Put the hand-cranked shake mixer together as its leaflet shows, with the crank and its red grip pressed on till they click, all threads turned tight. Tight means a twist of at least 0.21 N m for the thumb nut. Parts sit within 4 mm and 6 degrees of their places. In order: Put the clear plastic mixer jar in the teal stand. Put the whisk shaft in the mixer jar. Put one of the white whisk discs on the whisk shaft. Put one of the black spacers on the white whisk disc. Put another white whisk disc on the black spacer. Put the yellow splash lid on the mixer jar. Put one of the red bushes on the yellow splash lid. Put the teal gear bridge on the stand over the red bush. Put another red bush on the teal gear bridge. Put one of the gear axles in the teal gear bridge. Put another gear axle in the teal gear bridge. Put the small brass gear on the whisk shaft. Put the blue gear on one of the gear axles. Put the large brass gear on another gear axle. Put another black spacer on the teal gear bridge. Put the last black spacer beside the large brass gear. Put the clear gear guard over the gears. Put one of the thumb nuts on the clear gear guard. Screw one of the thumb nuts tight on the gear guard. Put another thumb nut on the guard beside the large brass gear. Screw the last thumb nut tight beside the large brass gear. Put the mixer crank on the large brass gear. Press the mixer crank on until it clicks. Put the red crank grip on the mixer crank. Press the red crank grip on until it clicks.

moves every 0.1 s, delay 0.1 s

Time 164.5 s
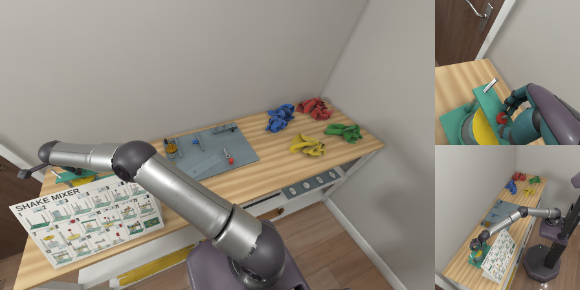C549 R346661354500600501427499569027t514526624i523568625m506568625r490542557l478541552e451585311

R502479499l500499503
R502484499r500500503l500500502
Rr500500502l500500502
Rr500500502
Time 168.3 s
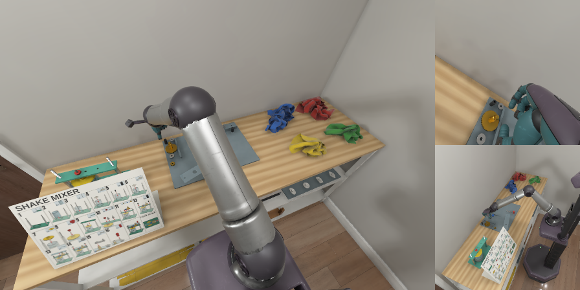C549 R428663411500600500471500596018t517523607i517570608m506543575r490540566l478539559e485561328

R561524541500510500500e519515525
R561523541500510500500e519517526
R561524540500511500500e519520526
R561524540501511500500e520522526
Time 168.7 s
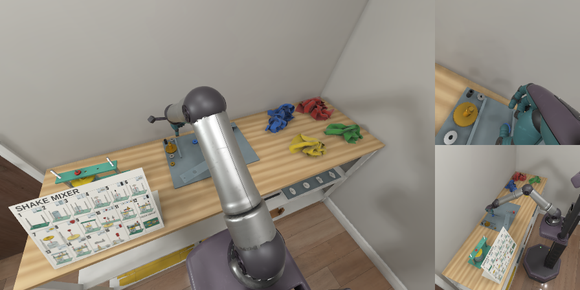C549 R447671424500600500482501598018t517523607i517570608m506543575r490540566l478539559e491567336

R562525540501511500500e521524526
R562525540501511500500
R561524541500511500500
R561524541500511500500
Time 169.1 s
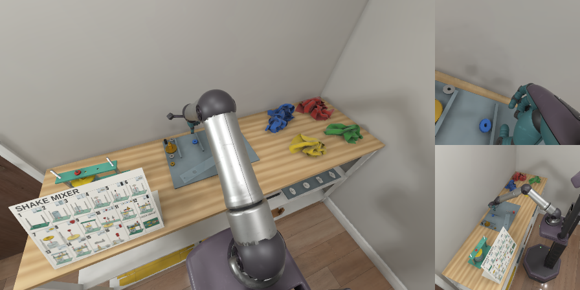C549 R465679437500600500494500600018t517523607i517570608m506543575r490540566l478539559e498574344

R561524540500510500500
R561524540501510500500
R559522538501510500500
R551518533501509500500
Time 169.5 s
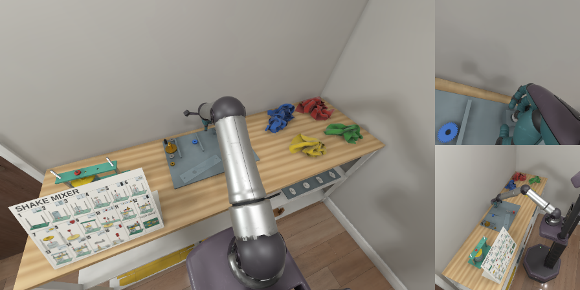C549 R484687450500600500505500600018t517523607i517570608m506543575r490540566l478539559e506585352

R542513526500507500500
R527508517500505500500
hold
R505501503501501500500
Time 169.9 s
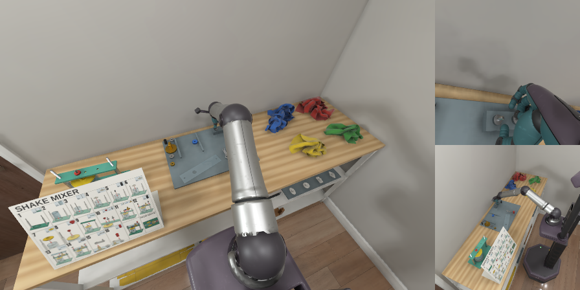C549 R494690457500600499512501599018t517523607i517570608m506543575r490540566l478539559e511593355

hold
R501499499
hold
R500500499
R499509499
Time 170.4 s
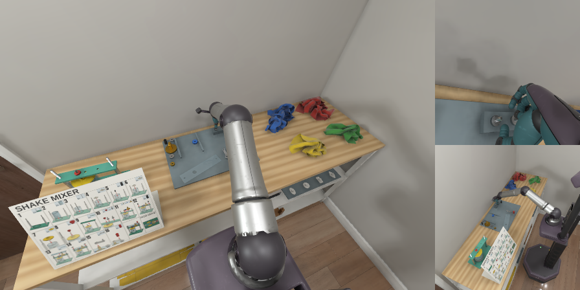C549 R495691458500600500512500599018t517523607i517570608m506543575r490540566l478539559e511593355

R499519499
R499527499
R499529499
R500524499
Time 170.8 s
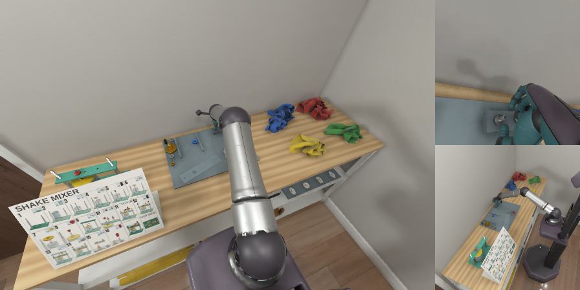C549 R494697458500600500512500599018t517523607i517570608m506543575r490540566l478539559e510598357

R500516499t500505500i500495500
R501509499
Ri501495500
Ri501495500
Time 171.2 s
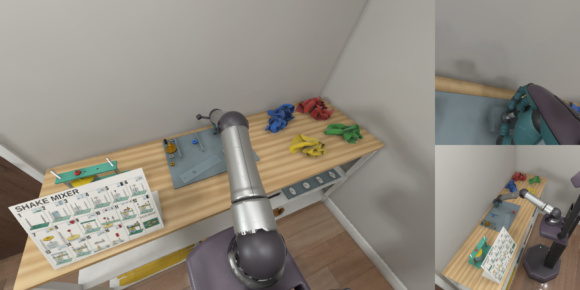C549 R494702458500600500512500599012t517527607i517566608m506543575r490540566l478539559e509601357

Rt500501499i500495500
Rt500502499i500495500
Rt500499499i500499499
Rt500502499i500498499m500500498r500500499l500500499
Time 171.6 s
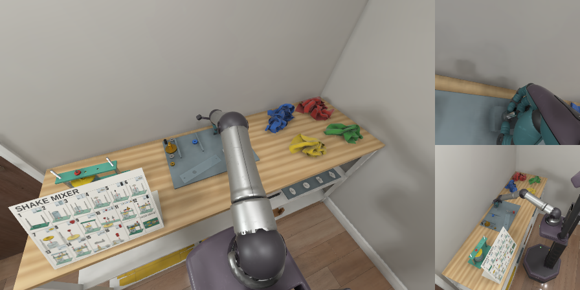C549 R494702458500600500512500599009t517528606i518562608m506543575r490540566l478539559e509601357

Rt501505498i501495498m500500497r500500497l501500497
R500500499t501506498m500500497
R500499499t500506498i501493498m500500497r500500497l501501497
R500492499t500506498m500500497r500500497
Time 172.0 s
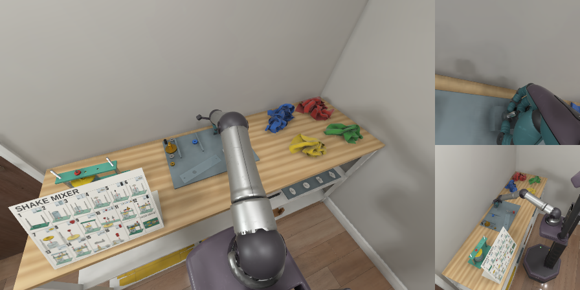C549 R494702458500600500512500599008t518530606i518562607m506543571r490540563l479539557e509601357

R500483499i501492497m500500497l501501498
R500472499m500500497r500500497l500500498
R501466499
R500472499m500500497r500501497l500500498
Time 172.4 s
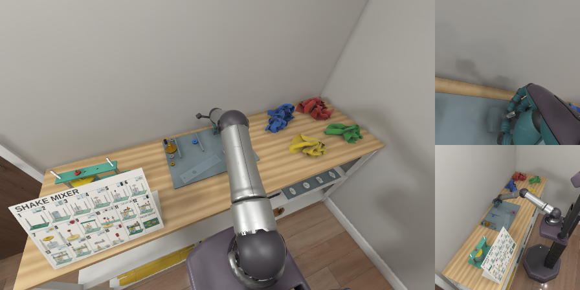C549 R494697457500600500512500599008t518530607i518562608m506543567r490540560l479540554e510596356

hold
Rm500500497r500501498l500501498
hold
hold
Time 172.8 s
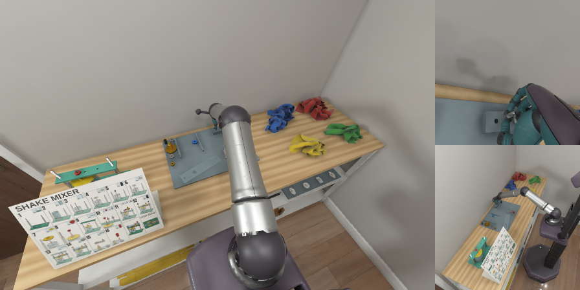C549 R494692458500600500512500599008t518530607i518562608m506543564r490541557l478541552e510594356

Rm500501499r500502499l500501499
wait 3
R499499499
hold
hold
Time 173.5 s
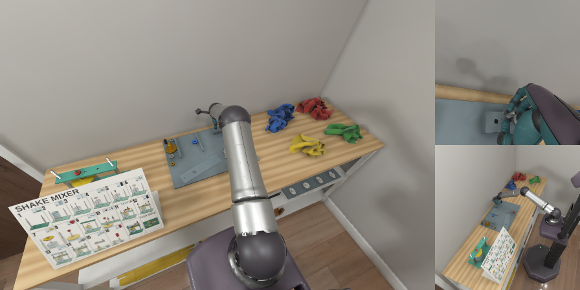C549 R494692458500600500512500599008t518530607i518562608m506544563r490543556l478542551e510594355

hold
hold
R489496491500498500500
R476493483500496500500e490486494
R459489473500494500500e481477489
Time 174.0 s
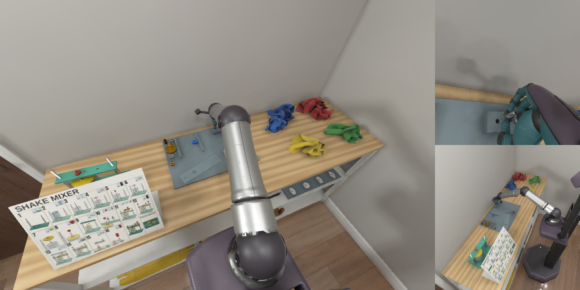C549 R491691456500600500510500599008t518530607i518562608m506544563r490543556l478542551e508592355

R448487467500493500500
R440484464500491500500
R437484463500491500500
R437483463500491500500
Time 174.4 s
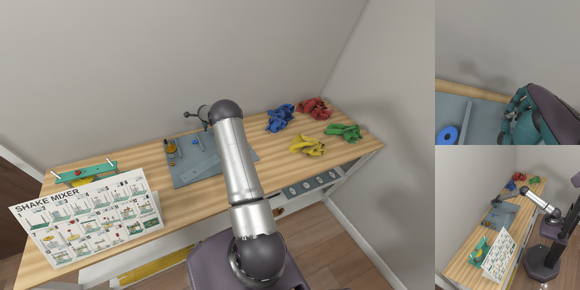C549 R474687446500600500501500600008t518530607i518562608m506544563r490543556l478542551e500583350

R436483462500491500500
R437483462500491500500
R436483462500490501500
R436483463500491501500
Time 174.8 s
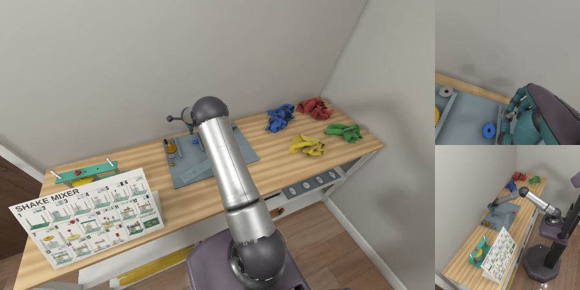C549 R454682434500600501492499600008t518530607i518562608m506544563r490543556l478542551e489577342

R437484463500491500500e477489481
R437483463500491500500e478491481
R438484462500490500500
R437483462500490500500
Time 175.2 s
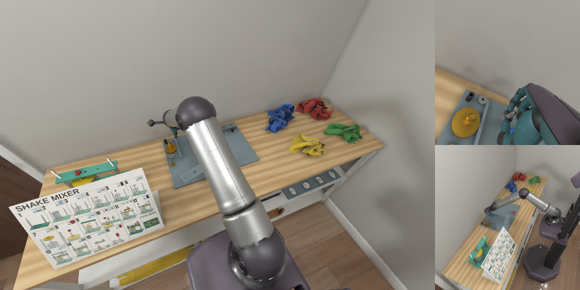C549 R434677423500600501482499598008t518530607i518562608m506544563r490543556l478542551e482573336

R437483461500490500500
R437483461500491500500
R438484461500491501500
R438484461500491501500
